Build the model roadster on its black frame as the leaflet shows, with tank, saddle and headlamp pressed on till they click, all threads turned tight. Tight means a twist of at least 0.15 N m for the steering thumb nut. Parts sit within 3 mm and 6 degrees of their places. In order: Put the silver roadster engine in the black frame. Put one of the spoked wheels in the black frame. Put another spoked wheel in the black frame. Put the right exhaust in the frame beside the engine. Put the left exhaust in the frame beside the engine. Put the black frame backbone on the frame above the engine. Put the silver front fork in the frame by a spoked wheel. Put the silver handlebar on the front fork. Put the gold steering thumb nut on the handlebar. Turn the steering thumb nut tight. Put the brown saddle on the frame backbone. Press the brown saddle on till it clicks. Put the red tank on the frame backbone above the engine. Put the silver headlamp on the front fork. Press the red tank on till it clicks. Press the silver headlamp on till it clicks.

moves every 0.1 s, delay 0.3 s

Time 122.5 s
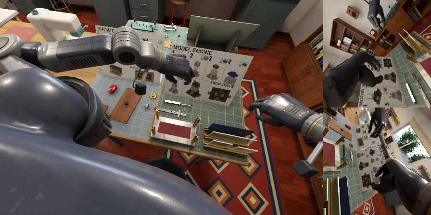C562 R579596294512592538440476576009t515529624i515564626m507543574r490540566l478539560e619588187 L518596328526592529403524511024t515473624i524434626m506434625r490460566l478461559e407560314 E529562

hold
hold
hold
hold
hold
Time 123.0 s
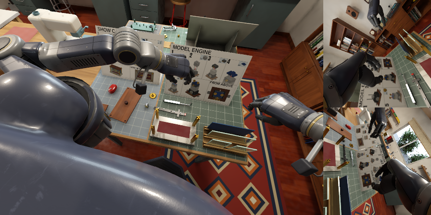C562 R578596295512592537440476576009t515529624i515564626m507543574r490540566l478539560e618587188 L517596329525592529403523511024t515473624i524434626m506434625r490460566l478461559e406560315 E529562

hold
R502501498i500501500
Rt500495501i500508501m499500505
Rt499482503i501521502m498507525 L502501497
Rt500468501i503530501m497532545
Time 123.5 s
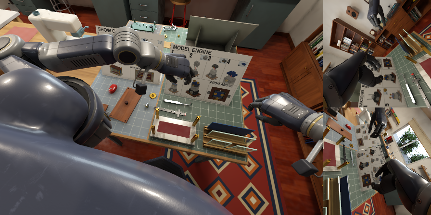C562 R578596295512592538440476576009t515529624i515564626m507543574r490540566l478539560e618587189 L517596329525592529403523511024t515473624i524434626m506434625r490460566l478461559e406560315 E529562

Rt500465498i507530498m496556543
Rt501475496i506522496m500548525
Ri506511497m504532505
Rm504515500
hold
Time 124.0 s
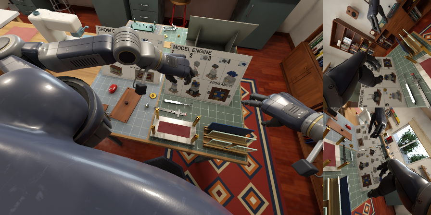C562 R578596295512592538440476576089t515492624i521601626m503591626r490540566l478539560e618587189 L517596329525592529403523511024t515473624i524434626m506434625r490460566l478461559e406560315 E529562

Rm501504500
hold
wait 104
R495509505499503501500t500506502i500496501m500498500 L504501507500496499500
R487518513497506503500t500517502i500485501m500489500 L506501519499493498500
R479525521495509504500i500485501m500488500 L508502530499489497500
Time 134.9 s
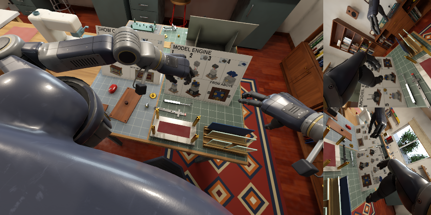C562 R578596295512592538440476576096t515488623i524605624m506606625r490540566l478539560e618587189 L517596329525592529403523511024t515473624i524434626m506434625r490460566l478461559e406560315 E529562

R474530527493512504500t500512500i500488500m500488500 L509502538499486497500
R471532529493513504500t499509499i500488500m500488500 L508502540498485496500e498510497
R471532529494513504500t499511500i500488500m500488500 L507501536499486496500
R470533528494513504500t500513500i500488500m500488500 L506500526500490497500
R470533528493513503500t500511500i500488500m500488500 L505500516500493498500
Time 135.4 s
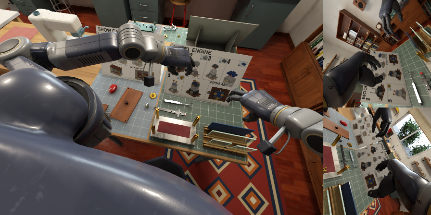C562 R569606304511595529452480585073t516504625i524590625m506594625r490540566l478539560e621590205 L520596342525592532404528495024t515473624i524434626m506434625r490460566l478461559e409563318 E529562

R470533529493513502500t500509500i500493500m500488500 L504500507500496499500
R470533529493514502500t500507500i500495500m500489500e466507568
R470534529493514502500t500503500i500497500m500495500e463504563
R471533530493514502500t500499500i500499500m500499500e458502559
R471533530493514501500t500505499i499496499m500497499r500500499l501501499e454500555
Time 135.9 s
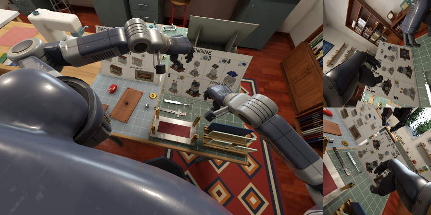C562 R550625322510599511478491597036t515521625i524571625m506573625r490540566l478539560e610599241 L522596356524591534408532478024t515473624i524434626m506434625r490460566l478461559e413566320 E529562

R470533529494514500500t500502500i500499500m500499500r500501500l501500500e450497552
R470533529493514500500t501506498i500497499m500497499r500500499l501500499e446493549
R471533529493513500500t500499500i500501500m500501500r500500501l500500501e442490544
R475536525494511500500e442490536
R480538519496509500500m500501501
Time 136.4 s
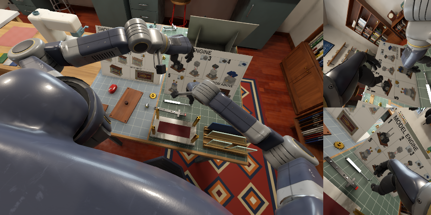C562 R535641337509600496502503600027t515526624i523568625m506568625r490540566l479539559e594601261 L522596356524591534408533478024t515473624i524434626m506434625r490460566l479461559e413566320 E529562

R489532509498506500500
R498524501
R502514498
hold
hold
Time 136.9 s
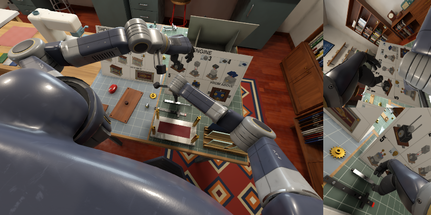C562 R522661349508598484521514597029t515525624i524568625m506569626r490540566l479539560e572600273 L522596356524591534408533478024t515473624i524434626m506434625r490460566l478461559e413566320 E529562

hold
R502511497
R502520495
R502521495
R502516497
